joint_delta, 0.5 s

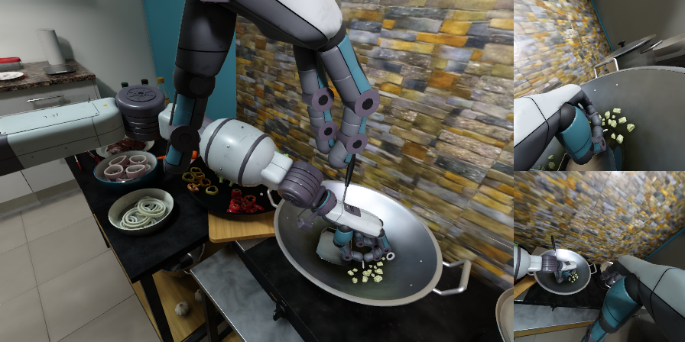R joints 153 35 -79 102 -95 98 -114, 692 -49 449, 0 0 -100, 100 0 0, 119, tips 21 -14 152, 30 130 154, 6 130 155. L joints -54 147 77 76 66 -28 43, 1002 78 37, 24 -21 -95, -90 32 -30, 0, tips 24 -47 133, 28 -67 135, 9 -55 79. Torso joints 334. Camera 639 -245 563, 21 80 -57, 97 -23 3

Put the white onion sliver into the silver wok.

L500500500500500500500515t500515500i498484500m500501513
